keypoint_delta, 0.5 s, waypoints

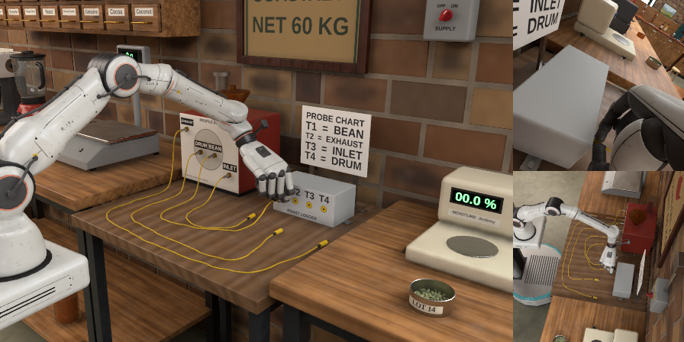R 61 539 1401, 10 99 7, 68 -2 -73, 0, tips 23 55 153, 27 80 156, 9 64 89, -14 61 79, -31 59 72. Camera 580, 0 30 95, 100 0 0

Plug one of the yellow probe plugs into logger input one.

R507497510500500499499501497t505522488i503478486m500500500r500500500l501500500
